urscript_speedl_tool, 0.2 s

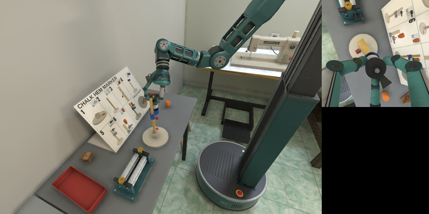R -58 456 617, -34 93 -17, -38 3 93, 35, tips 0 -26 152, 23 13 152, -22 12 152. Base. Camera 1462, -3 63 77, 100 5 0

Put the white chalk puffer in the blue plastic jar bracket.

speedl(in_tool([0.005, 0.000, 0.011, 0.00, -0.02, -0.01]), a=5)
rq_move(220)
set_thumb([0.000, 0.000, 0.000])
set_index([0.000, 0.000, 0.000])
set_middle([0.000, 0.000, 0.000])
set_base([0.000, 0.000, 0.00])
